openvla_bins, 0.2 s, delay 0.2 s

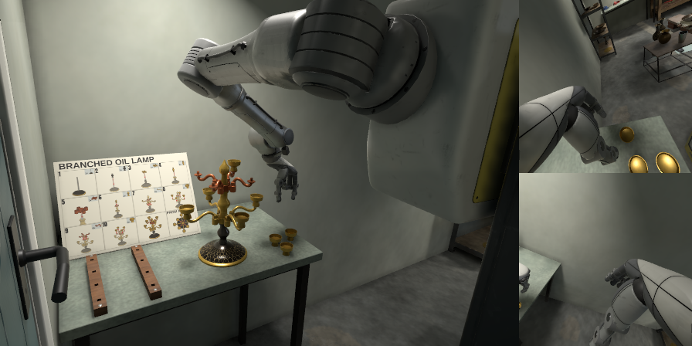R 389 -222 1082, -12 95 27, -31 -30 90, 104, tips 9 -10 133, 25 112 135, 7 113 135, -11 113 131. L 93 82 1103, -1 100 8, -66 6 -75, 39, tips 12 -13 134, 16 -89 136, 7 -47 80, -11 -43 71. Base. Camera 543, 5 -96 -28

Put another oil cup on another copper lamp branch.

128 128 128 128 128 128 255 128 128 128 128 128 128 128 128 128 128 128 128 132 148 138 128 150 135 95 128 128 128 128 128 128 128 128 128 128 128 128 128 128 128
